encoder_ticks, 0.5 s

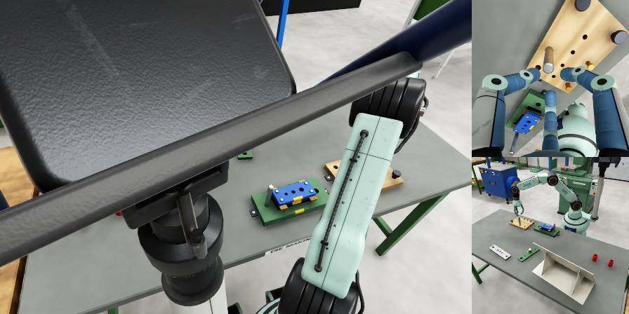R joints 52 30 72 9 71 123, 361 -444 168, 1 0 -100, -100 -6 -1, 33, tips 0 -24 146, 21 12 146, -21 12 146. Torso joints 175. Base. Camera -119 211 759, 64 -25 -73, -33 -94 3
2635,2388,2869,2154,2854,3445,33,0,-24,146,21,12,146,-21,12,146,175,0,0,2048

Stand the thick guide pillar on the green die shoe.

2632,2392,2883,2154,2832,3445,32,0,-24,146,21,12,146,-21,13,146,175,0,0,2048
